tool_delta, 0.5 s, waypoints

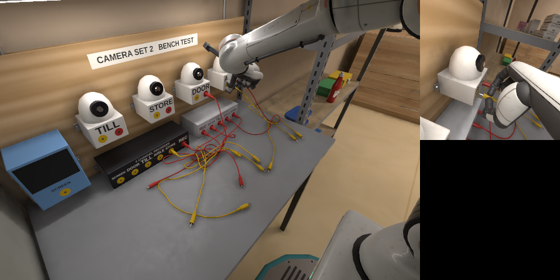R 106 360 804, -15 90 40, 69 -20 70, 0, tips 26 52 155, 27 78 157, 9 64 88, -14 61 79, -32 60 72. Base. Camera 1344, 0 63 78, 100 0 0

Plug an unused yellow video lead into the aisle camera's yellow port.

R507499503500500500501t502515493i502486491m500500500r500500500l501500500
